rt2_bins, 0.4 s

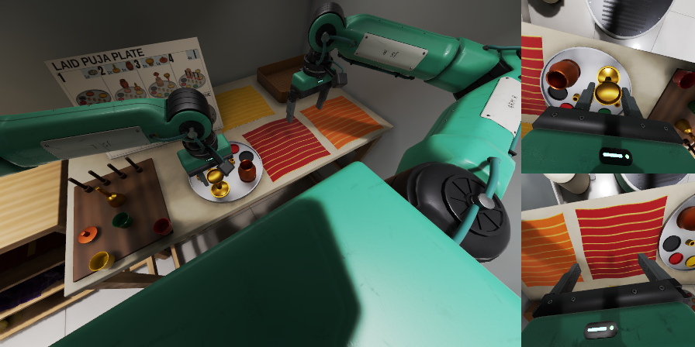R 430 -399 907, 0 0 -100, 0 100 0, 110. L 396 -66 847, 0 0 -100, 1 100 0, 49. Base. Head -32 57. Camera 113 -39 1259, 46 -28 -84, -53 -85 0

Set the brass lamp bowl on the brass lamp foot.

0 128 128 128 128 128 128 0 128 128 121 128 128 128 155 128 128 128 128 128
